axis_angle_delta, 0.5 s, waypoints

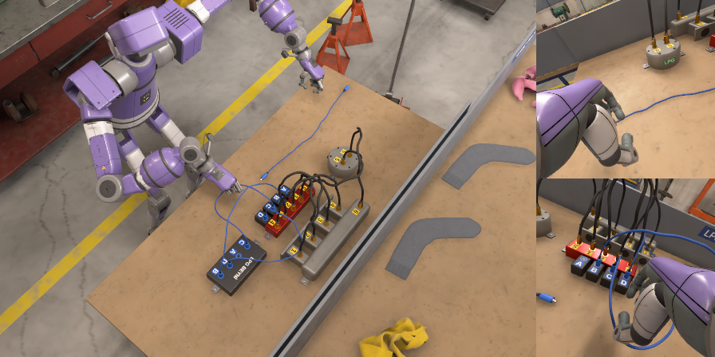R 535 -68 117, 1 23 -97, 100 -2 1, 14, tips 17 27 107, 17 68 108, 6 43 74, -10 40 66. L 466 471 94, 3 -25 -97, -99 -16 0, 14, tips 17 -27 107, 17 -67 108, 6 -44 74, -10 -40 66. Base. Camera 1276 -700 1639, -37 41 -84, 77 64 -3

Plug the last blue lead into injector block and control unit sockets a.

right position: 0.1 0.0 0.0; rotation: 0.75 0.67 -0.03 0.6; gripper: 1.4; thumb: 0.0 0.0 0.0; index: 0.0 0.0 0.0; middle: 0.0 0.0 0.0; ring: 0.0 0.0 -0.1
left position: 0.0 0.0 0.0; gripper: 1.4; thumb: 0.0 0.0 0.0; index: 0.0 0.0 0.0; middle: 0.0 0.0 0.0; ring: 0.0 0.0 0.0
base: 0.0 7.4 -0.1
